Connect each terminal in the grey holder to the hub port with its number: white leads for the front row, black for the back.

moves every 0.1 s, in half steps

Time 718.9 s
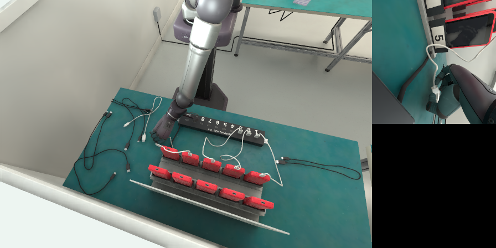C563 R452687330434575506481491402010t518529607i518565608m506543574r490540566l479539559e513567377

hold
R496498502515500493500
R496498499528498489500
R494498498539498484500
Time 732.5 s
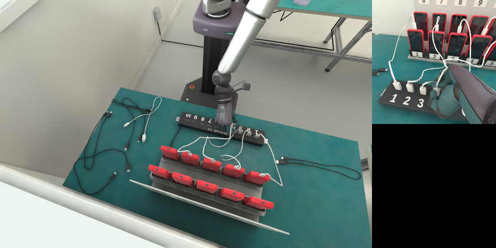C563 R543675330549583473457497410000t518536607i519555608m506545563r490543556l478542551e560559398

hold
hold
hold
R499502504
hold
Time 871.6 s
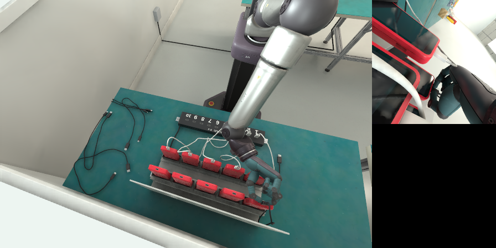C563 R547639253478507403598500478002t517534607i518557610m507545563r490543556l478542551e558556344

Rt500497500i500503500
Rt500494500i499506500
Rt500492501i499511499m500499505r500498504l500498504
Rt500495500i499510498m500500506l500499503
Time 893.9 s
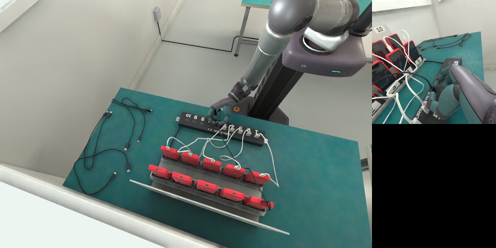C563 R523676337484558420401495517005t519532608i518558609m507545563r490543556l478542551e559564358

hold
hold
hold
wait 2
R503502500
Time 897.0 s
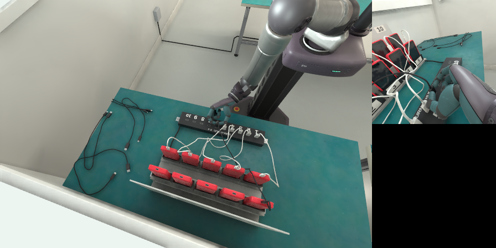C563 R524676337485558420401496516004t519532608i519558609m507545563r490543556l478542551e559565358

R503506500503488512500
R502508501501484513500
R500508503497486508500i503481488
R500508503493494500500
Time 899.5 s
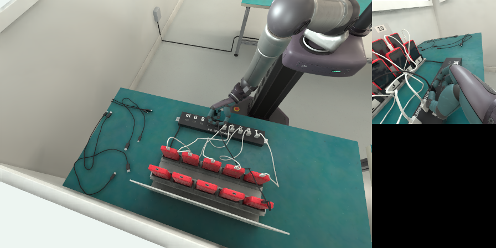C563 R524677337484559421401494515004t520532607i519558609m507545563r490543556l478542551e558566358

R497506500498502493500
R500506500499518494500
R503506500502516501500
R503506500502502507500
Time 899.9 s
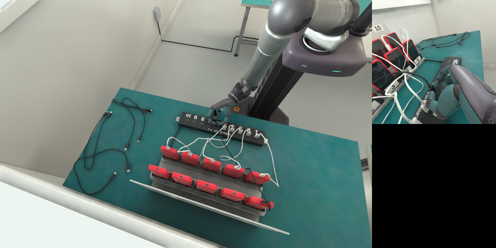C563 R523677337483559421402496519004t520532607i519558609m507545563r490543556l478542551e559565358

R503508500504486511500
R503508500504482511500
R503508500503498510500e503518482
R503508500501516506500
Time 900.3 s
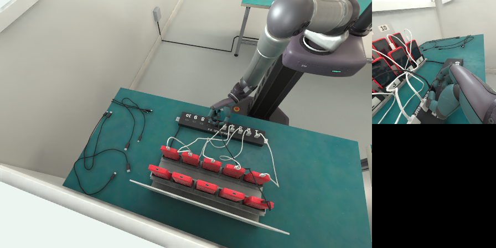C563 R524677337484559421401491513004t520532608i519558609m507545563r490543556l478542551e558566357

R503508500501514498500
R499508502499504494500
R499508502499494492500
R499508502499494494500
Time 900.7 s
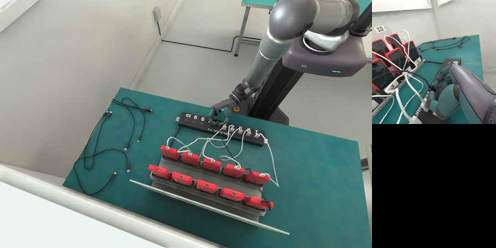C563 R524677337481559422402492518004t520532607i519558609m507545563r490543556l478542551e559566356

hold
hold
hold
R502508501498498503500t497519487
R503508502494498505500
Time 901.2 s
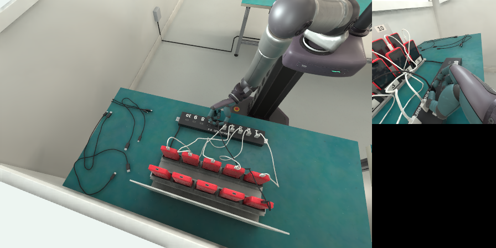C563 R524677337483559421402492516004t520532607i519558609m507545563r490543556l478542551e559566357

R502510504492496504500
R500510503492496501500
R499510504492498497500
R500510503492502494500
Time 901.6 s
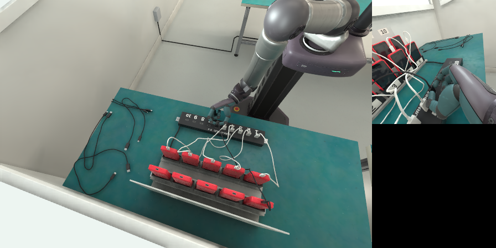C563 R524677337483555418401491515004t520532608i519558609m507545563r490543556l478542551e557569358

R499510502494508491500
R499508502497512490500
R500508500502516491500
R500508500506516492500
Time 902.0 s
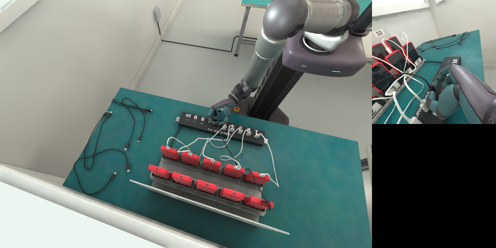C563 R524677337481554418402496520004t520532607i519558609m507545563r490543556l478542551e557568359

R501508498508516493500
R501506498510512497500
R501504498510506500500
R501502498508500503500
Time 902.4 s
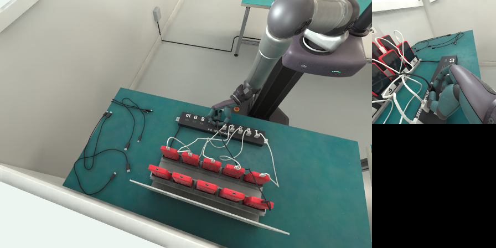C563 R524678337477557421404497526004t518533607i519558609m507545563r490543556l478542551e559566357

R500504500502492504500
R499504502496488505500
hold
hold
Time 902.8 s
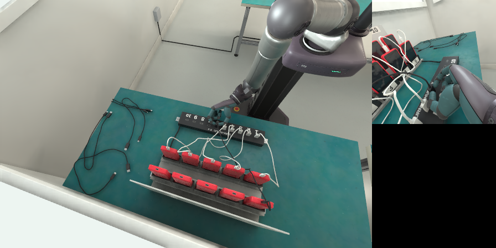C563 R524678337479557421403495522004t518533607i519558609m507545563r490543556l478542551e558567357

hold
R500504500499498502500
hold
hold
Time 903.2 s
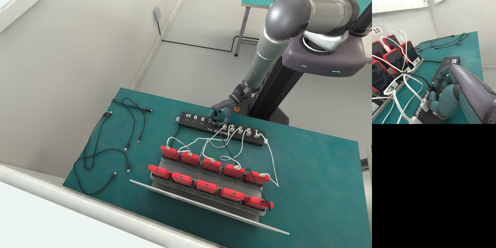C563 R524678337480556420402494521004t518533607i519558609m507545563r490543556l478542551e558568358

hold
hold
R502502501t499519487i504480487
R502500501t499515490i503484490
Rt499505497i501494497
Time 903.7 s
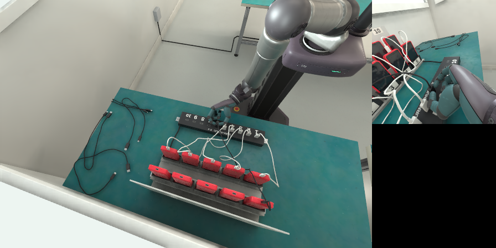C563 R524678337480556420402494520004t518533607i518558609m507545563r490543556l478542551e558568358

R502500501t501499500i501501500
Rt500496501i500503500
Rt501494501i500506500
R502498501t500492501i499510499m500499505r500498503l501498504
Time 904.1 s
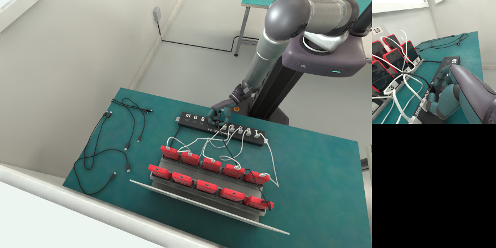C563 R524678337480556420402494520011t518528608i518563609m507545563r490543556l478542551e558568358

Rt500498499i499506499m500498507r500499504l500499503
Rm500498507r500498508l501498506
R502496501500502500500t499502498m499500506
R501486498500510497500i500499499r500499506l500500503
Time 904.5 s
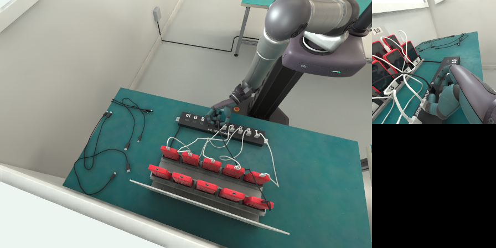C563 R524677337480556420402494521013t517527607i517567608m506543572r490541564l479539557e558568358

R502474494500520493500m500500503r500500507l500500502
R502468491502528491500r500500504l500500502
R503468490501532488500m500500501r500500499
R503476492502524491500r500500498
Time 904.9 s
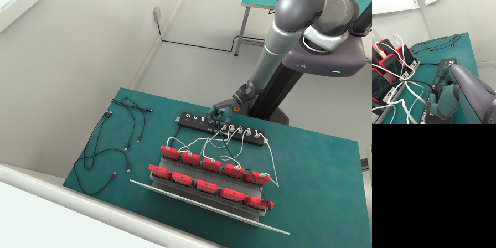C563 R523673336472558424406499534013t517527606i518567607m506543574r490540568l478539559e561561357

Rr500500498
hold
Rt501505500i500495500
R502498501500502500500
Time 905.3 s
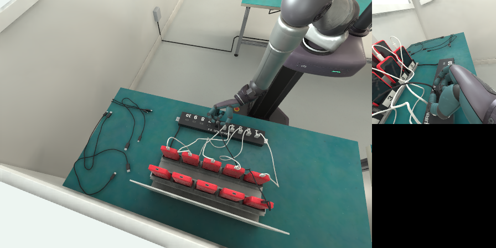C563 R523672336470559425407500537010t516529606i518564608m506543574r490540567l478539559e563558357

Ri500495500
Ri501495500
Rt501502500i501495500
Rt501502500
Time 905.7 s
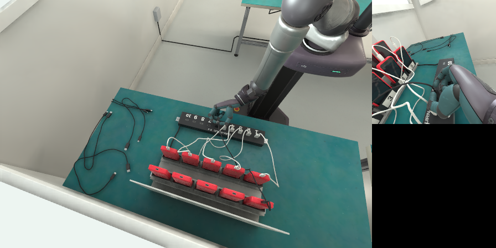C563 R524672336469559425408500538004t517532607i519558608m506543574r490540567l478539559e564558356

Rt501503500i500498500
Rt501504500
Rt500501500
Rt500503498i500496498m500500499r500500499l501500499
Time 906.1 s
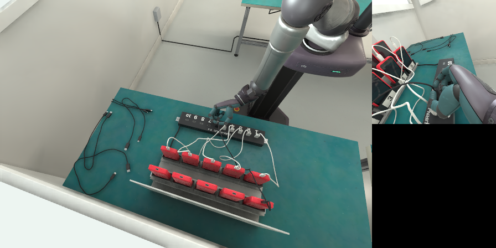C563 R524672336469559425408500538001t517534607i519557608m506543574r490540567l478539559e564558356

R502500501t500503500i500499500m500500501l501500500
R502504501t500503498i500497498m500500499r500500499
R502508501t500501501i500502501m500500501
R502512501
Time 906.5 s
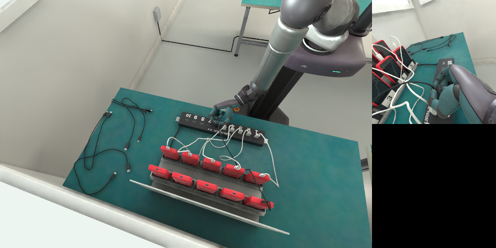C563 R524673336469559425408500538000t518537606i519556607m506543574r490540566l479539559e563558356

R502512501t500500501
R502512501
R502512501
R502514501
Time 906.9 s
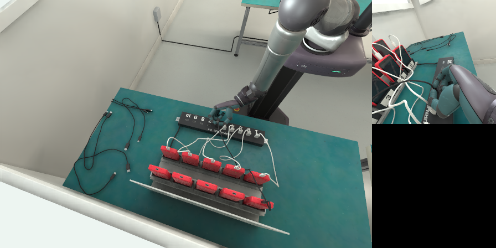C563 R524674336469558425408500538000t518537606i519557607m506543574r490540566l479539559e563560356

R502516501
Ri499500501
Rt498499501
hold
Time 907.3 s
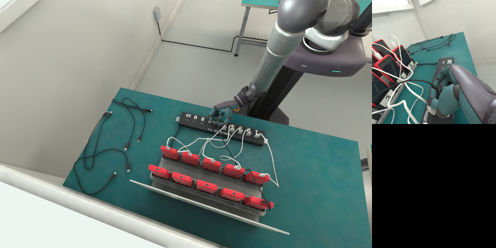C563 R523674336468558425408499538000t519537606i519557607m506543574r490540566l479539559e562561356

Rt497499501
hold
Ri499500502
Rt496499501
hold
R504512501t496499501i499501502
R503502502
R504492505t495492501i497508502
R509480522t495489503i497510502
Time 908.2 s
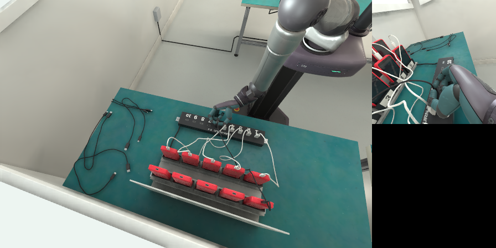C563 R523674336469559425408500538000t518536606i518558608m506543574r490540566l479539559e563560356

R516468539t496488503i497511501
R523450557t499494500i499503499
R527440565t502501498i500499498
R522452551t503503498i500497499
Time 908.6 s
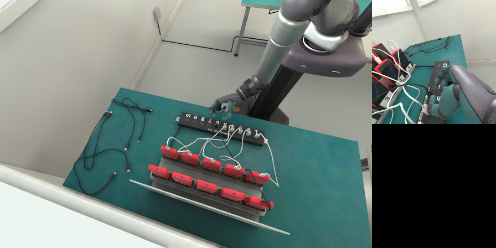C563 R526668342469559425408500538014t515526607i517567608m506543574r490540566l479539559e563555360

R513470532t503503499
Ri500499500
hold
hold
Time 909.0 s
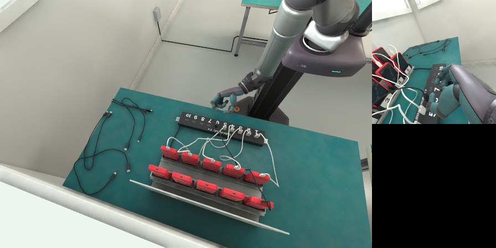C563 R528665346469559425408500538010t518529606i517565608m506543574r490540566l479539559e564551362

hold
R502464507
R503430512
R505398516
R507386518
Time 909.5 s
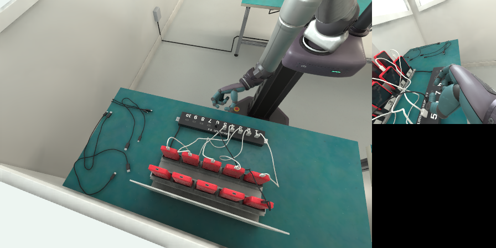C563 R528657347469559425408500538010t518529606i517565608m506543574r490540566l479539559e569543366

R507382518
R507386515
R504414511
hold
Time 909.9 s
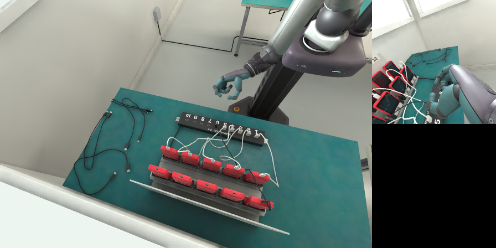C563 R528640349469559425408500538010t518529606i517565608m506543574r490540566l479539559e584527376

hold
hold
hold
hold
B500499500
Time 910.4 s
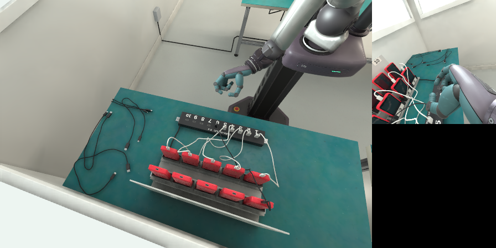C563 R529638350469559425408500538010t518529606i517565608m506543574r490540566l479539559e587524377

B500491500
B500477500
B500461500
B500449500
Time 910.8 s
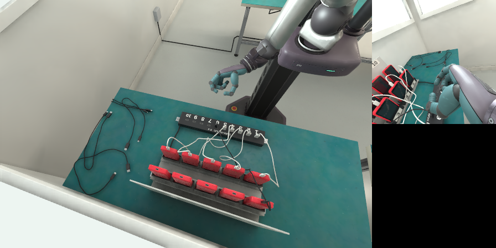C563 R522638352469559425408499538010t518529606i517565608m506543574r490540566l479539559e579524380

B500442500
B500441500
B501446501
B501456501
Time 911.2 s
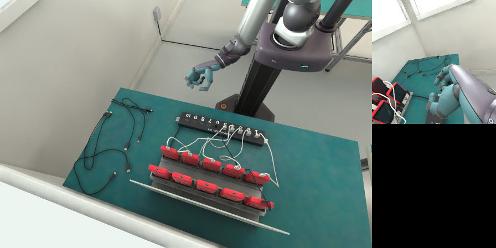C563 R498638359469559425408500538010t518529606i517565608m506543574r490540566l479539559e556524386

R504498501 B500470500
B500486500
hold
hold
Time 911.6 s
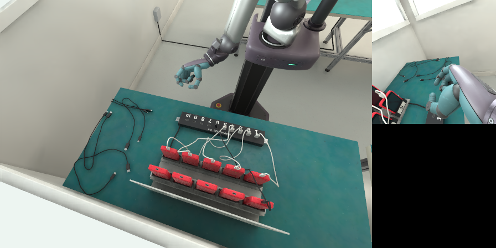C563 R491638361469559425407500538010t518529606i517565608m506543574r490540566l479539559e549524389

hold
hold
hold
hold
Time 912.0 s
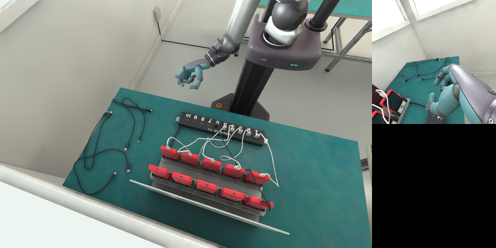C563 R491638361469559425407500538010t518529606i517565608m506543574r490540566l479539559e549524389

hold
R472500487514500495500
R440502471529498491500
R408510452541498488500
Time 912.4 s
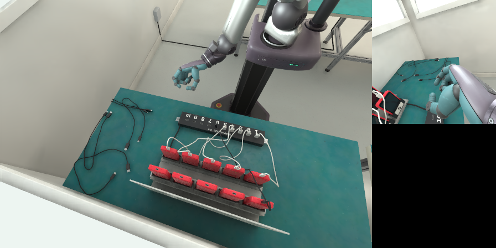C563 R486639359471565430407499538010t518529606i517565608m506543574r490540566l479539559e550524388

R389520441548496486500
R380534434551498485500
R375544430552498486500
R373552429552498486500
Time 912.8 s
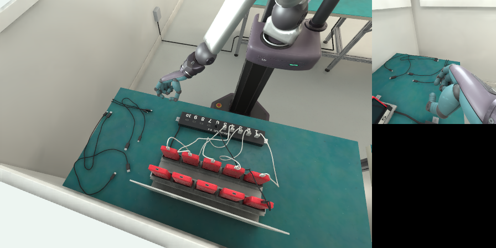C563 R468645350477583449407497536010t518529606i517565608m506543574r490540566l479539559e551528378

R375558428552498486500
R376564429552498486500
R379572428551498488500
R384580432553498489500
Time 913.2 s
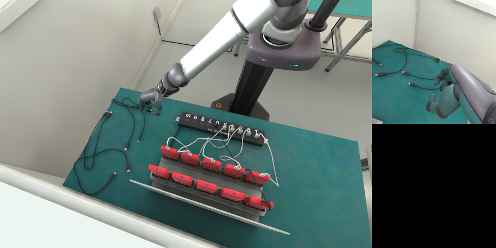C563 R449655340485595472406495534010t518529606i517565608m506543574r490540566l479539559e549546356

R393588436553498489500e471698394
R411602445549498491500
R432608457542500494500
R456588475528500496500
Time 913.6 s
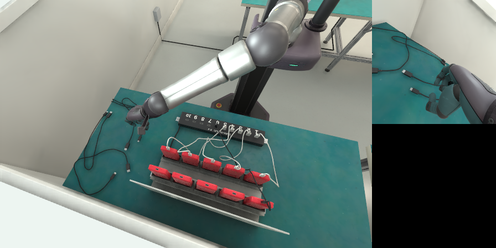C563 R435670333491600496405492531010t518529606i517565608m506543574r490540566l479539559e544574342

hold
hold
hold
R502502501
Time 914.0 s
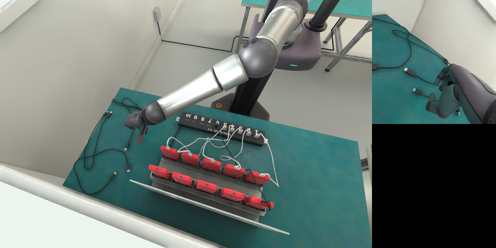C563 R433675332491600501405492531010t518529606i517565608m506543574r490540566l479539559e541584341

hold
R503504500
R499522494502498501500
R497546488502496501500
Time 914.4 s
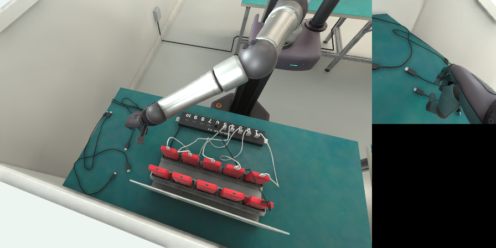C563 R433677332491600501405491530010t518529606i517565608m506543574r490540566l479539559e541585341

R493564485
R495572486500496500500
R497564490
R501552496
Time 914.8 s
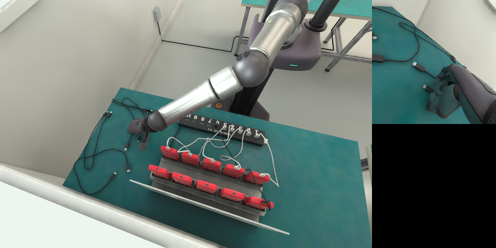C563 R432687329491600501405491529010t518529606i517565608m506543574r490540566l479539559e539593341

R500532500
hold
R502508501t500503501i501495500
hold
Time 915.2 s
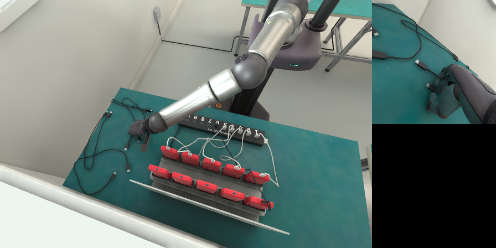C563 R432689329491600501405491528008t517530605i518563608m506543574r490540566l479539559e539596341

Ri501495500
Rt501503501i500495500
Rt501503501i500495500
Rt501503501i500495500
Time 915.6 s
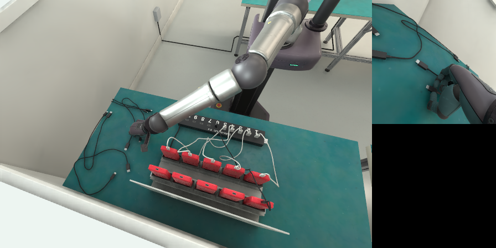C563 R433689329491600501405491528003t516532606i518557608m506543574r490540566l479539559e539596341

Rt501498501i501495500
Rt501503499i501496497m500500499
Rt502508497i502493495m500500497r500500497l500500498
Rt502512495i502491493
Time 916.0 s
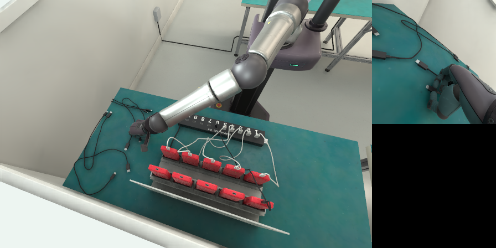C563 R433689329491600501405491528001t517533605i519557608m506543572r490540564l479539558e539596341

Rm500500497r500500497l501500497
Rt501509496i501489493m500500497r500500497
Rm500500497l501501498
Rm500500497r500500497l500500498
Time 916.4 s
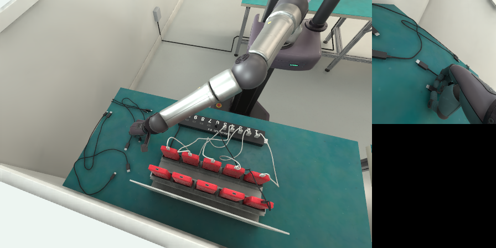C563 R433689329491600501405491528001t517534605i518557608m506543568r490540561l479540555e539596341

hold
Rm500500497r500501497l500500498
hold
R498504506m500500497r500501498l500501498
R498496506
R498484506m500501498r499501498
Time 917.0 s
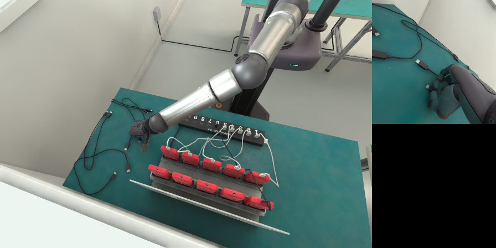C563 R433689329491600501405491528001t517534606i519557608m506543564r490541557l479540552e539596341

R498474506
R500464503m500501499l500501499
R502458501
R502458501
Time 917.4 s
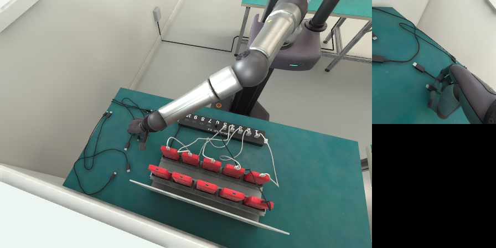C563 R432685329491600501405491529002t517534606i519557608m506545563r490542556l478541551e539593341

R502468501
R502480501
hold
hold
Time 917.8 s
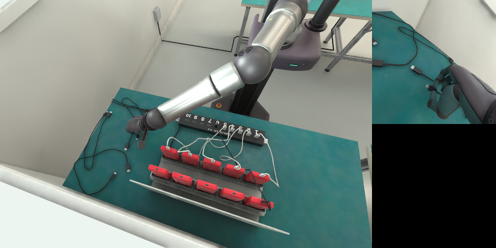C563 R432682329491600501405491528002t517534606i519557608m506545563r490542556l478541551e540590341

hold
hold
R509466514503492500500t501514491i503484490r500501500
R518436526508484499500t502516490i504483488
R529418529514472498500t502518489i504481488
